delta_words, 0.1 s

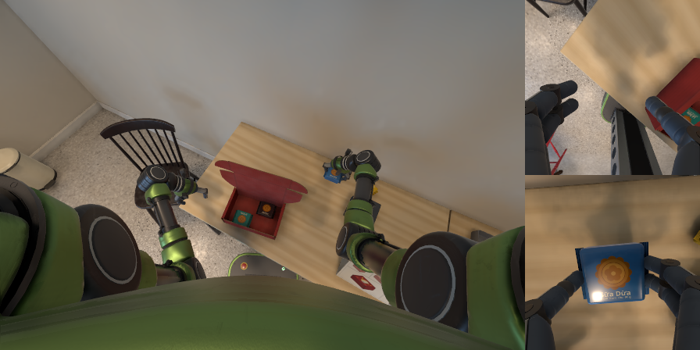R 354 897 456, 8 98 16, 90 0 -44, 66, tips 0 -40 145, 12 43 147, -12 44 147. L -297 840 305, 0 100 0, 98 0 20, 78, tips 0 48 145, 12 -48 147, -12 -47 147. Base. Camera 1783, 0 90 44, 100 0 0

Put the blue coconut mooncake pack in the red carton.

R left 43 up 44 near 12 tipaway 1 close 15t500506500i500494500m500494499 L right 0 tipaway 0 open 1t500500500i500500500m500500500 B500500500
